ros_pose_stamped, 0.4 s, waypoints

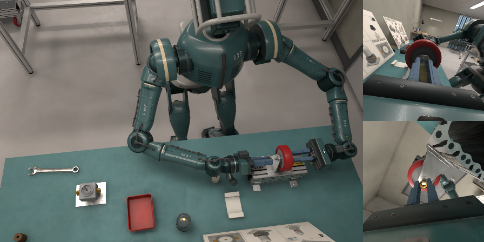R 486 90 164, 14 99 0, -67 9 -74, 16. L 497 192 166, -12 -99 3, -99 12 -2, 17. Base. Camera 778 -345 1204, -45 14 -88, 25 97 2
right_pose: {position: {x: 0.4859, y: 0.0895, z: 0.1640}, orientation: {x: -0.641, y: 0.299, z: 0.209, w: 0.676}}
right_gripper: {position: 0.0164}
left_pose: {position: {x: 0.4969, y: 0.1923, z: 0.1661}, orientation: {x: 0.458, y: -0.527, z: 0.480, w: 0.532}}
left_gripper: {position: 0.0172}
base: {forward: 0.0000, left: 0.0000, turn_left: 0.000}

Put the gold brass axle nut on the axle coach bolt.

right_pose: {position: {x: 0.4842, y: 0.0967, z: 0.1655}, orientation: {x: -0.643, y: 0.297, z: 0.206, w: 0.675}}
right_gripper: {position: 0.0134}
